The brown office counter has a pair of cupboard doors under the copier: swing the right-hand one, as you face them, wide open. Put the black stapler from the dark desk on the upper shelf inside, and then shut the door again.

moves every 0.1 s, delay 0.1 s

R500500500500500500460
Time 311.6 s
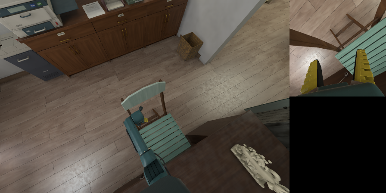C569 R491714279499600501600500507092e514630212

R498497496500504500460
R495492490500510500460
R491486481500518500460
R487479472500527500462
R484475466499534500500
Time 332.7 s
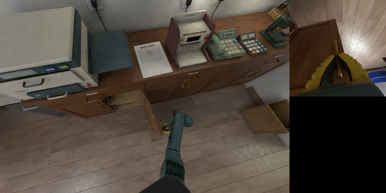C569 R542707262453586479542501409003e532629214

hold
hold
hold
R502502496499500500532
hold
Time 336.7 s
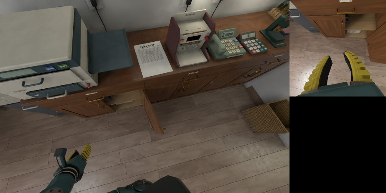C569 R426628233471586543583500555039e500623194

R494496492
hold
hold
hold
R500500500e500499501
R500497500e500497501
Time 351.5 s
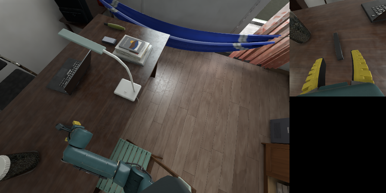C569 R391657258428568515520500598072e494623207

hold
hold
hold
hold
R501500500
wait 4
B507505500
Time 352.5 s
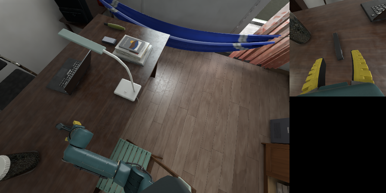C569 R391657258428568515520500598072e494623207

B517513500
B522518499
B518515499
hold
hold
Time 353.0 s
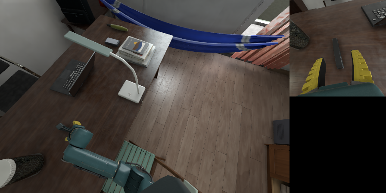C569 R391657258428568515520500598072e495623207

hold
hold
hold
hold
hold
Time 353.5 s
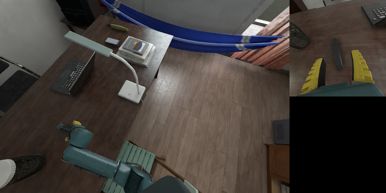C569 R391657258428568515520500598072e494623207

R496506500
R491514499
R485523498
R482527499
R482527500
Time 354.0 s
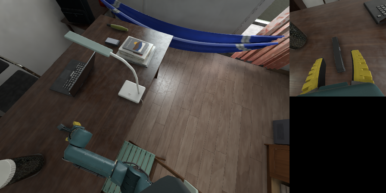C569 R385666258429568515520500598072e489621209

R484524501
R486520502
R489517502
R491513502
R493510501
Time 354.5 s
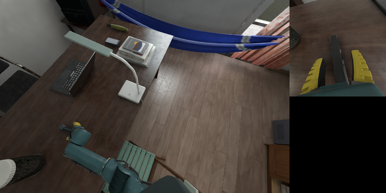C569 R378677259428568515520500598072e480616211

R496505501
hold
hold
R500500500500500500460
R499500500500500500460
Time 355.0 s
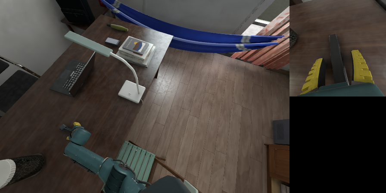C569 R377678259428568515520500598070e478614212

R500500500500500500460
R500499500500500500460
R500500500500500500460
R500500501500500500466
hold
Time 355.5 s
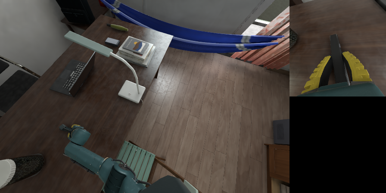C569 R377678259428568515520500598025e478614212

hold
hold
hold
R501492500
R502481500
R503467499
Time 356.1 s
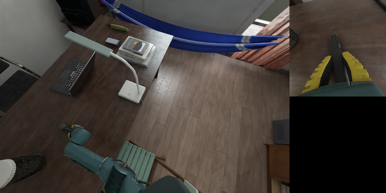C569 R377676259429568515520500598024e480616211

R507459498501499500500
R511457496505495498500
R511461494511489496500
R503479493518482494500
R496499492524476492500
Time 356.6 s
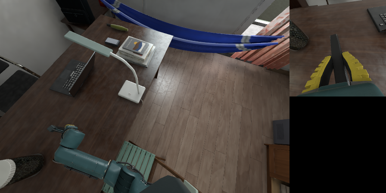C569 R382656257430570515508487599024e486619209

R494507491527474490500
R497504491527474490500
R500500492526474490500
R503498492526473490500
R505495491526473490500
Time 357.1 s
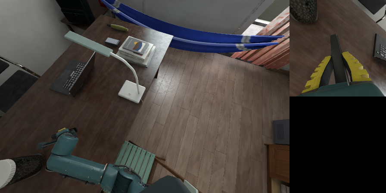C569 R381658252436575518457446573024e484618206

R506493491526473489500
R507491492526473489500
R508491493525473488500
R508491493524473488500
R508491493524473488500
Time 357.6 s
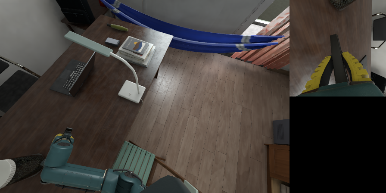C569 R384653248442578523422439510024e486619203

R509490494525472487500
R509489494524472486500
R509489494524473486500
R510488494524473486500
R511489494523473485500
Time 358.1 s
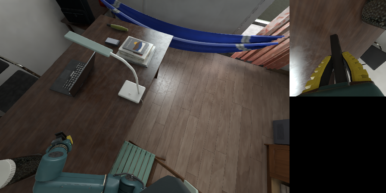C569 R390648244448579531422470445024e488620200

R511487495522473485500
R511487495522473484500
R512486495523472483500
R513486495522473482500
R513485495521473482500
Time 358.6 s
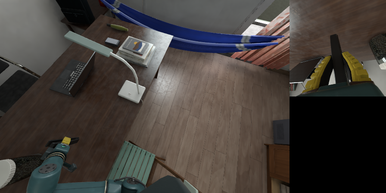C569 R396641241454579540461522411024e490620198

R513486495521473481500
R514485496521473481500
R515484496521474480500
R515483496520474479500
R515483496519474479500
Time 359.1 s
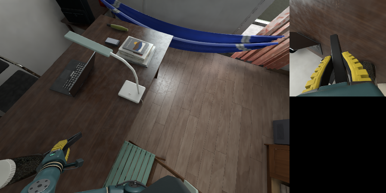C569 R404632239460577549521560423024e493620195

R516483496519474478500
R518483495519475477500e504501496
R518482495519475477500e503501496
R518482496518475476500e504500496
R519482496517475475500e503498496
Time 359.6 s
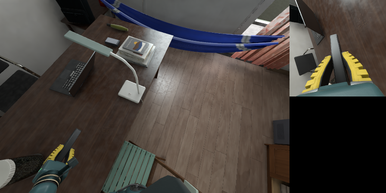C569 R414623236466574558575558470024e495619193

R519482496516476474500e502498496
R520482496516477473500
R520482496515478474500
R518484496513480477500
R514488497510485482500
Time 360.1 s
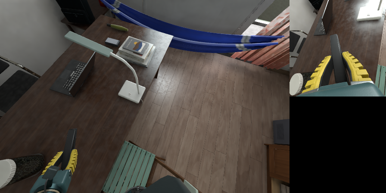C569 R425613234473570566596517521024e498619191

R509492498507491488500
R504496499503496494500
hold
hold
hold
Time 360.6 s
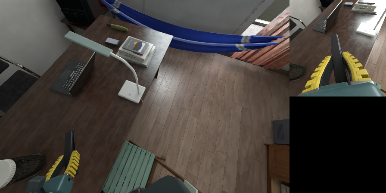C569 R428610233476569569594500534024e498618191

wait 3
R499500500501499500500
hold
R500499500500500500500
R500499500
hold
